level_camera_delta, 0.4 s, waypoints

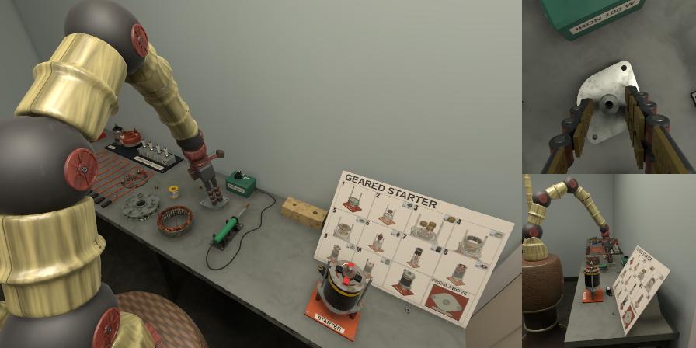R -171 660 741, 16 98 12, 62 0 -79, 38. Base. Camera 710, 1 60 80, 100 -2 0

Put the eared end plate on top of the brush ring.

R500505499501500500500 B500500500
